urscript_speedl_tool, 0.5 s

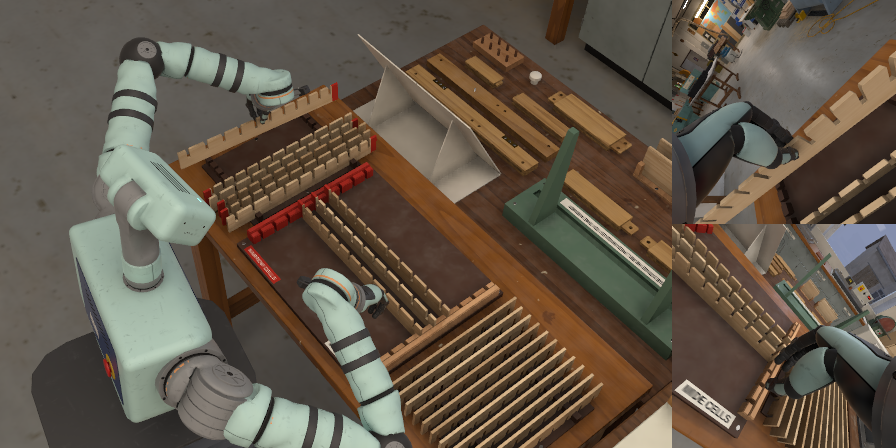R 53 1434 907, 0 100 -1, 80 0 60, 20, tips 12 23 105, 18 56 106, 4 56 105. L -185 1461 1480, 0 100 0, 60 0 -80, 2, tips 12 -32 104, 18 -46 106, 4 -47 105. Base. Camera 1585, 0 78 62, 100 0 0

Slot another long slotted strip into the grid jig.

speedl(in_tool([0.002, -0.002, -0.001, 0.00, 0.02, 0.00]), a=5) # right
rq_move(192) # right
set_thumb([0.000, 0.000, 0.000]) # right
set_index([0.000, 0.000, 0.000]) # right
set_middle([0.000, 0.000, 0.000]) # right
speedl(in_tool([0.001, 0.033, -0.004, 0.01, 0.01, -0.12]), a=5) # left
rq_move(255) # left
set_thumb([0.000, 0.000, 0.000]) # left
set_index([0.000, 0.000, 0.000]) # left
set_middle([0.000, 0.000, 0.000]) # left
set_base([0.000, 0.000, 0.000])
